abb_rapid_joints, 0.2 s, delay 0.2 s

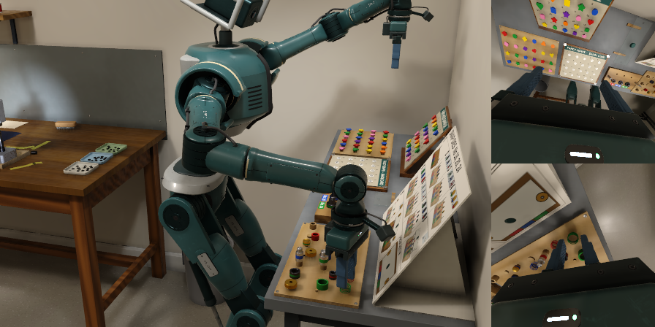R joints 69 76 -76 79 -94 82 -160, 440 -533 32, 1 0 -100, -30 -95 -1, 30. L joints 114 36 -83 74 -76 115 -137, 501 226 343, 0 0 -100, 0 -100 0, 110. Torso joints 393. Base. Camera 500 -1527 655, -25 90 -36, 97 26 -1
T_ROB_R: MoveAbsJ [68.6,75.9,-75.6,78.5,-93.7,81.9,-160.4], vmax, fine, tool0;
T_ROB_R: g_MoveTo 29.7;
T_ROB_L: MoveAbsJ [114.0,35.8,-82.9,74.0,-75.9,115.2,-137.3], vmax, fine, tool0;
T_ROB_L: g_MoveTo 110.0;
Set_torso [392.6];
Set_base [0.0,0.0,0.0];

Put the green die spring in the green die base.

T_ROB_R: MoveAbsJ [67.3,75.5,-76.0,78.1,-93.8,80.2,-160.5], vmax, fine, tool0;
Set_base [-0.1,-0.1,0.0];
